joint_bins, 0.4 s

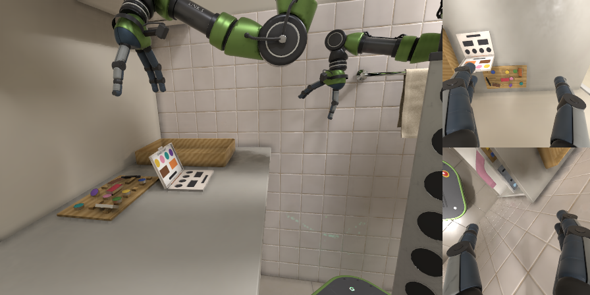R joints -18 -23 125 9 -110 13, 352 -113 1019, 50 17 -85, 86 5 51, 126, tips 0 -75 146, 12 74 147, -12 74 147. L joints 45 11 110 -42 -108 -117, 341 575 1127, 0 0 -100, -59 81 0, 126, tips 0 75 145, 12 -74 147, -12 -74 147. Torso joints 825. Base. Camera -248 741 1130, 81 -52 -26, -56 -83 -5

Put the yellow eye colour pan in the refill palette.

151 88 147 115 128 108 255 128 128 128 128 128 128 128 128 128 128 128 128 128 128 128 255 128 128 128 128 128 128 128 128 128 128 128 128 128
